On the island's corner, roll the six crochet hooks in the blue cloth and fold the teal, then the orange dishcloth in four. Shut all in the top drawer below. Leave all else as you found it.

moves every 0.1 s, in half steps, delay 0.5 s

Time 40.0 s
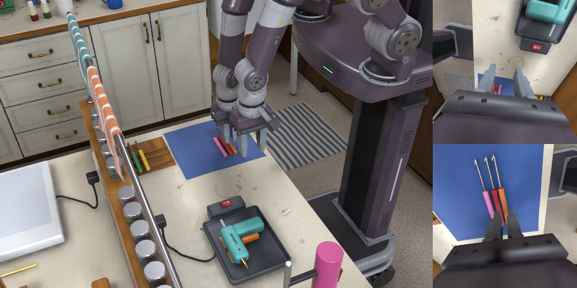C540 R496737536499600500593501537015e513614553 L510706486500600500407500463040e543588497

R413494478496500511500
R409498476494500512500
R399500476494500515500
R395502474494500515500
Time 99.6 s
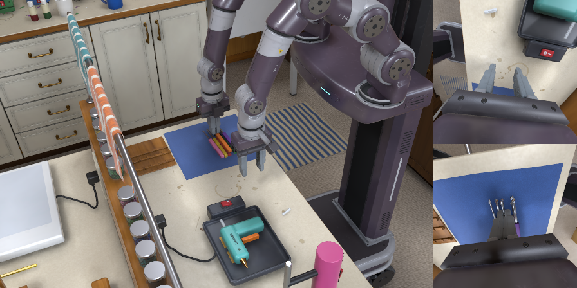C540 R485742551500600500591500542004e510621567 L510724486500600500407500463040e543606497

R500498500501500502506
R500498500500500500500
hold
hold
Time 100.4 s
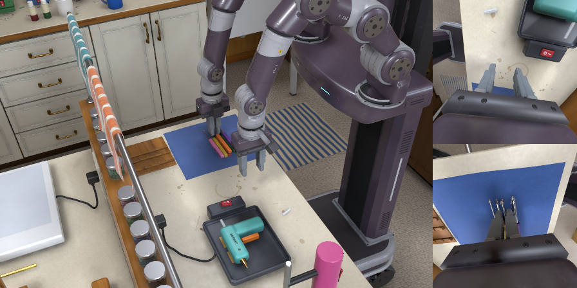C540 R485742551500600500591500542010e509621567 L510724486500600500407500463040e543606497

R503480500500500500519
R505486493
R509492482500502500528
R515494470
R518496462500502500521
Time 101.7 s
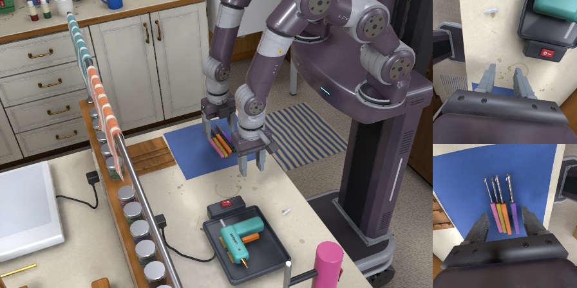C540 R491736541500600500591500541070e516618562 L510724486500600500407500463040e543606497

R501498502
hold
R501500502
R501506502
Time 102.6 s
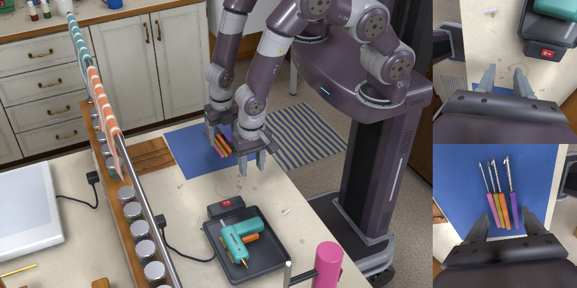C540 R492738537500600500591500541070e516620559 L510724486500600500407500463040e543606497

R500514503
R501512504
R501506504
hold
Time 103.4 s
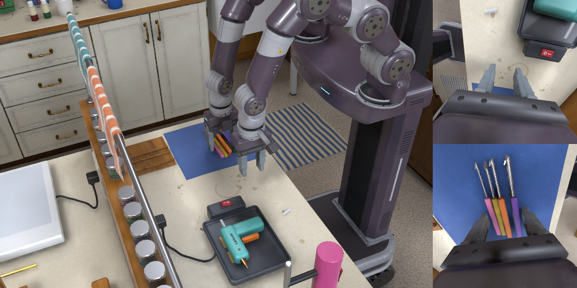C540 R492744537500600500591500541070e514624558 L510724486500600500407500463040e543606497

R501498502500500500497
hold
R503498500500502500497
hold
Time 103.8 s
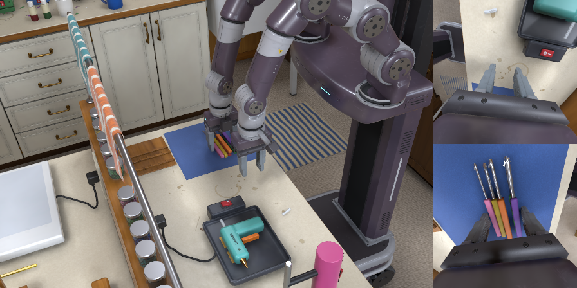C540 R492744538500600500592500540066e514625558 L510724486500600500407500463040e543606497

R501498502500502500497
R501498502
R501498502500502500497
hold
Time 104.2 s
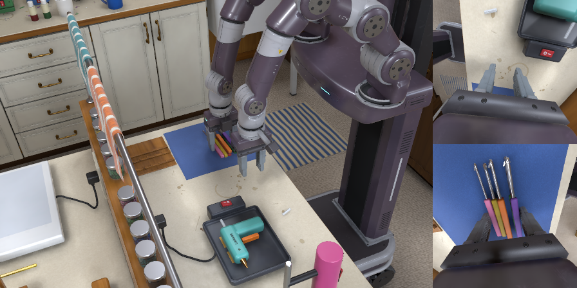C540 R492744538500600500592500539060e514625558 L510724486500600500407500463040e543606497

R503498503500500500497
hold
R503498500500502500500
hold
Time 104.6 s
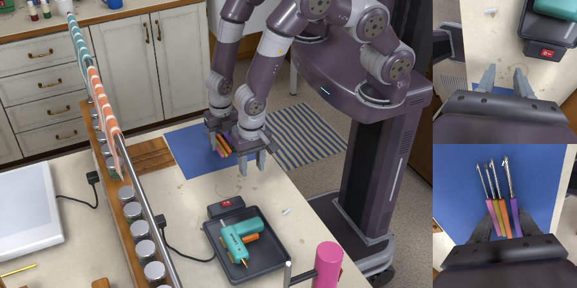C540 R492744538500600500592500538054e514625558 L510724486500600500407500463040e543606497

hold
hold
R501500502498500501497
R501500502498500501496
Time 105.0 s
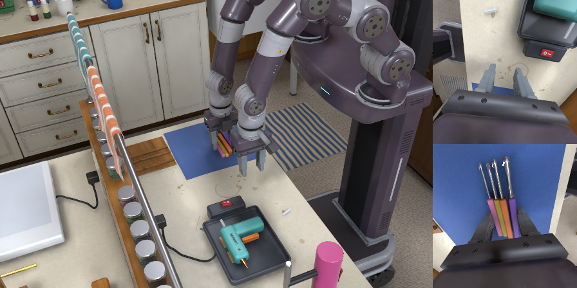C540 R492744538501600500593499537051e514624558 L510724486500600500407500463040e543606497

R501498502
hold
hold
hold
hold
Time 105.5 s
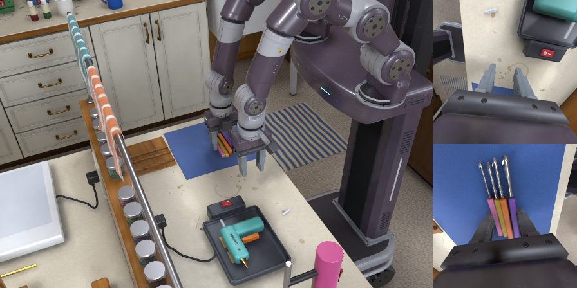C540 R492744538500600500593500537047e514624558 L510724486500600500407500463040e543606497

R501498502501500502509
hold
hold
hold
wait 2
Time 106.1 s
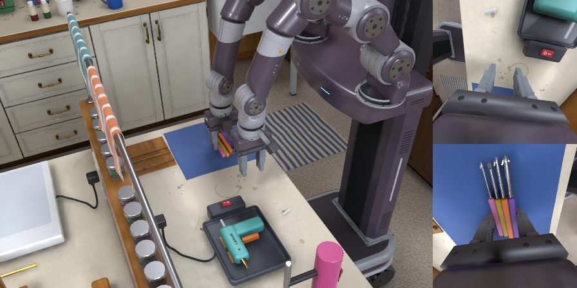C540 R492744538500600500593500537055e514624558 L510724486500600500407500463040e543606497

R501484502 L503500510
R501468502499500498500 L503502520
R501464502 L505502529
R501470502 L506504533
R501478502 L507508538
R501482502500498500497 L507510541500500500497
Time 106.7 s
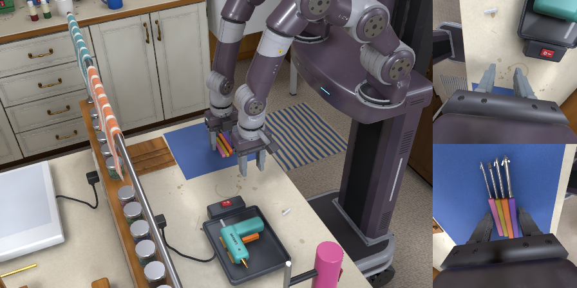C540 R492743538500600500593500537056e515623558 L510724487500600500407501462040e543606497

R504490515500498500496 L506510549
R507494528 L508512561498500501497
R513496546500500500497 L510516574
R518498560 L512518582501500502497
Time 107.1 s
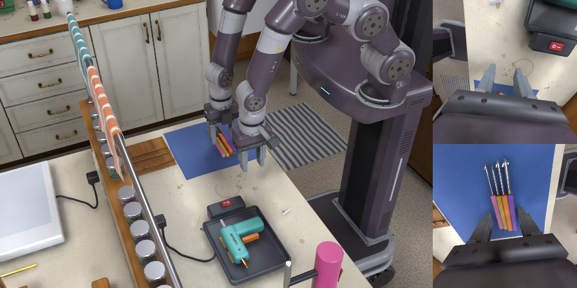C540 R492737538500600500593500537056e516619560 L511725494500600500407500462040e542606501

R521498571500500500497 L512518582
R522496572 L513520580502500499497
R521498565502500499497 L512522570
R520500553 L511520555
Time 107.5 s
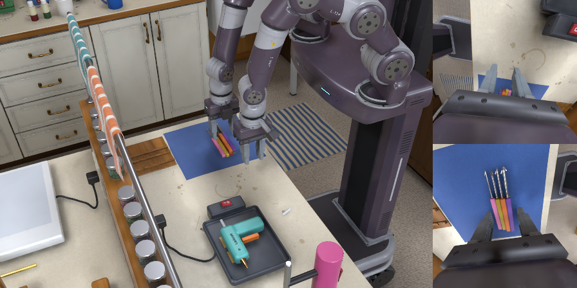C540 R493736543500600500593500538049e517616563 L513728506500600499407500462034e540607509

R517502540502500499497 L508518539501500502500
R515504532 L507516528
R513510526501500502497 L508514522
R513514523 L508514519
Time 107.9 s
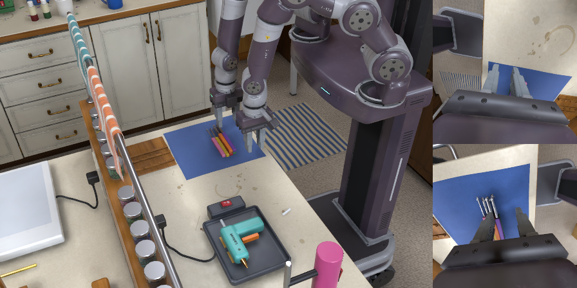C540 R497735556500600499592500538043e516613569 L515732521501600499407500462028e538609518

R512518518500500500497 L506514513
R511518514 L505512509
R508510509500502500497 L504506505
hold
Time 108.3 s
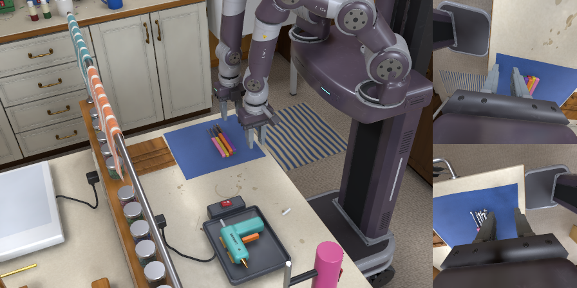C540 R500737566500600500593500538037e515612575 L516737530500600499407500462028e537613526

R502498499500500500497
hold
hold
hold
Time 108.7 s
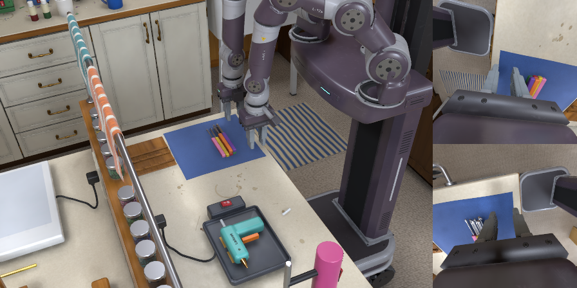C540 R502740569501600500593500538031e513615575 L517740532500600500407500462028e536615528

hold
hold
R502498499 L503496500
hold
hold
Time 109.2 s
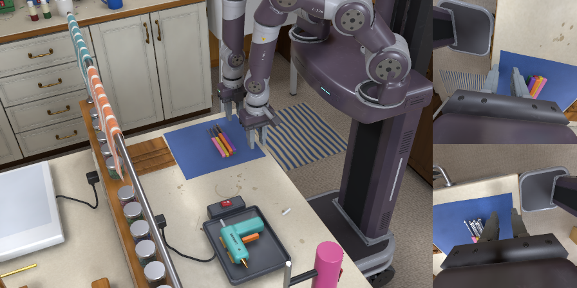C540 R502740569501600500593499538028e513615575 L517740532500600500407500462028e536615528

hold
R503506500 L502508499
R504512499 L500514497
R504516499501500502500 L499516498
R504514499 L499516498
R503508500
L502502499
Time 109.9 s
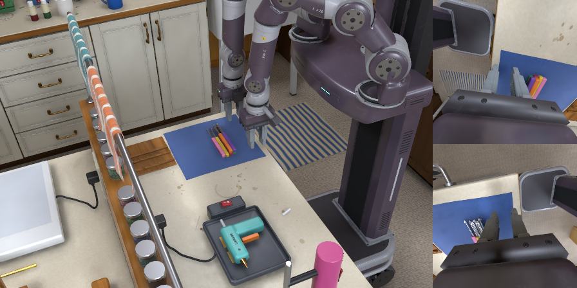C540 R502740569501600500593500538028e513615575 L517739532500600500407500462028e536616528

hold
R503498500
hold
hold
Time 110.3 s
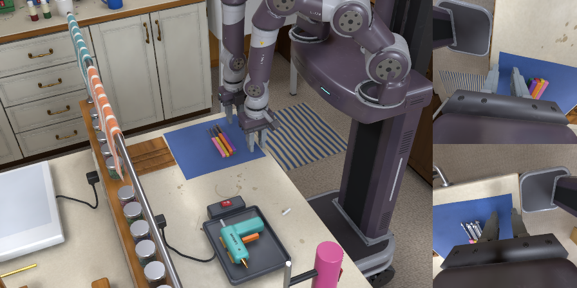C540 R502744568500600500593500538028e511618574 L517743532500600500407500462028e534619528

hold
R503500500 L501500502
R503502500 L501502502
R502502499 L502502499
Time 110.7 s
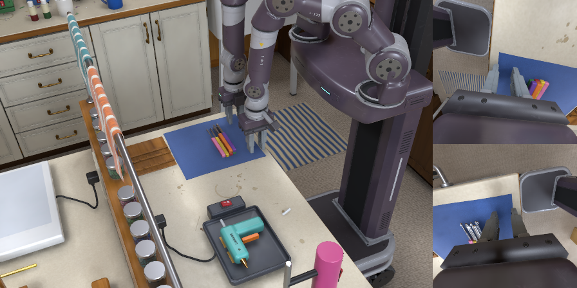C540 R502744569500600500593500537028e512618574 L517743532500600500407500462028e534619528

R502502499 L502502499
R503502500 L503502500
R503502500 L503502500
R501502502 L502502499
R501502502 L502502499
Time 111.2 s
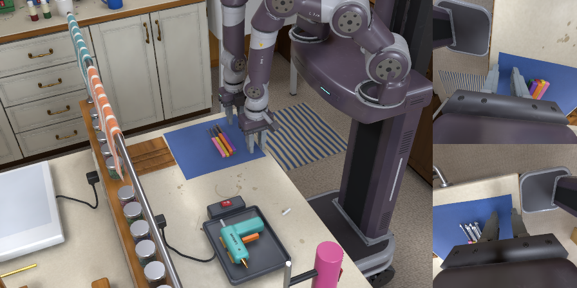C540 R503744569500600500593500538028e512618574 L516744532500600500407500462028e534619528

R502504499 L501502502
L501502502
hold
R501502502 L502502499
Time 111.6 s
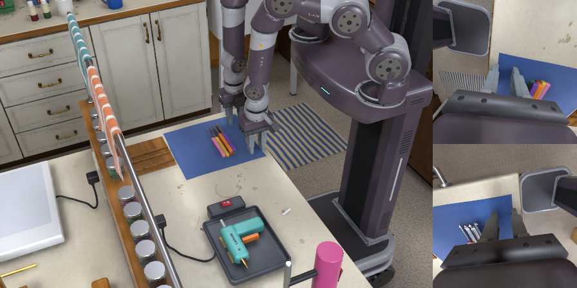C540 R503745569500600500593500538028e512619574 L517745532500600500407500462028e533620528

hold
hold
R502502499500500500495 L502502499500500500496
hold
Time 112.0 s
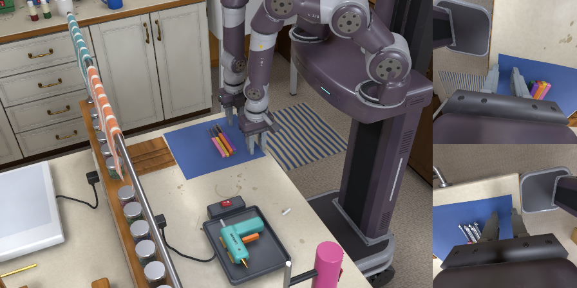C540 R503745569500600500593500538028e512619574 L517745532500600500407500462028e533620528

R499502498500500500497 L499502498500500500496
L499502498
R497502500498500501496 L499502498500500500497
R496502498 L499502498
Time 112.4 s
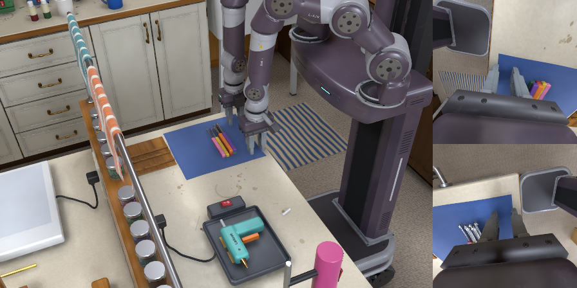C540 R503745569500600500593500538024e512619574 L517745532500600500407500462024e533620528

R496502498500500500497 L499502498500500500496
L499502498
R499502498500500500496 L499502498500500500497
R499502498 L499502498
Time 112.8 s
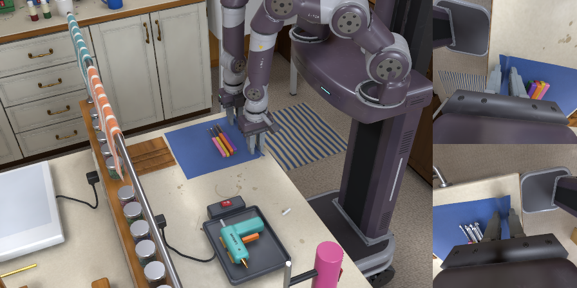C540 R502745568500600500593500538017e511619574 L516745532500600500407500462017e533621528

R496502498500500500497 L499502498500502500497
L497502497
R496502498498500501497 L497502497500500500497
hold
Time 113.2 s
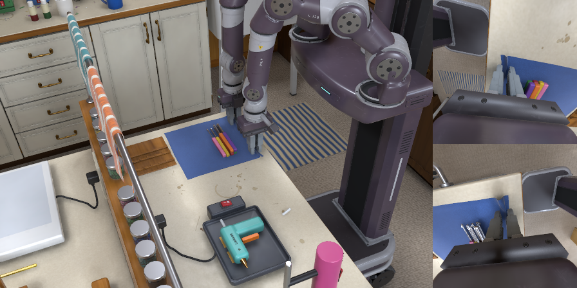C540 R501745568500600500593500538010e511619573 L515745532500600500407500462010e533621528

R499502498 L499504498
R499502498 L499502498
L499502498
R499504498 L499502498
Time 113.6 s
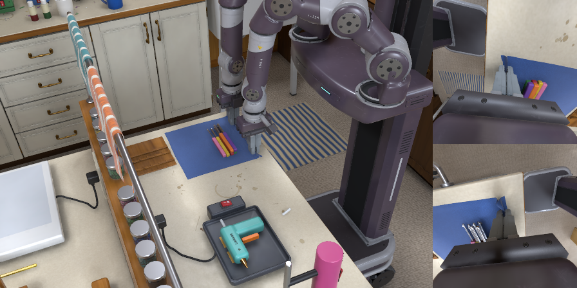C540 R501745568500600500593500538002e510619573 L515745531500600500407500463002e532621527

hold
R500502500 L502504499
hold
hold
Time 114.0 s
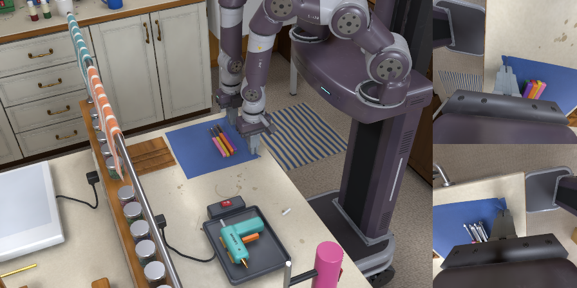C540 R500745568500600500593500538002e510619573 L514745531500600500407500463002e532621527

R499492498 L500494497
R496484498 L499484498
R496478498501502502500 L496478498
R496474498 L496476498
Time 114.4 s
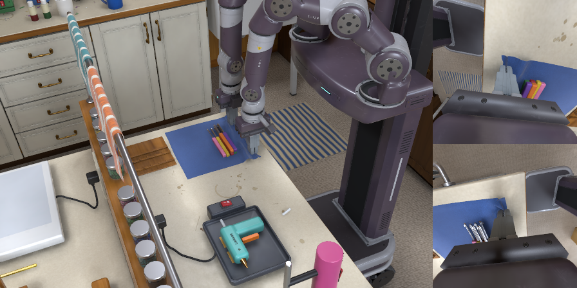C540 R500745568500600500593500538002e510619574 L514745531500600500407500463002e532621527

R492476496 L492476496
R488476494 L489478493
R485478494 L484480493
R485482494 L484482493
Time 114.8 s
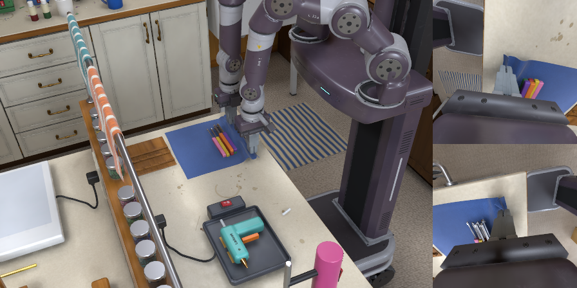C540 R499743567500600500593500537002e511617574 L513743531500600500407500463002e533619527

R484486493500500497500 L485484494499498498500
R487488493502500493500 L487488493502498496500
R487490493 L487492493502500493500
R488492494503500495500 L487494493
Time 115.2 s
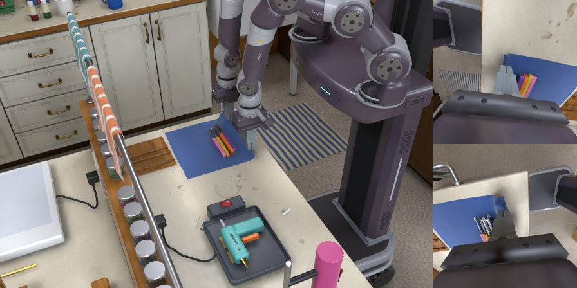C540 R497738566499600500593500537002e513613575 L511738530500600500407500463002e535616525

R485494494503500495500 L487494493502500496500
R485496494502500493500 L485496494503500495500
R484500493504500492500 L484500493502500490500
R481502492504500489500 L482502491504500489500
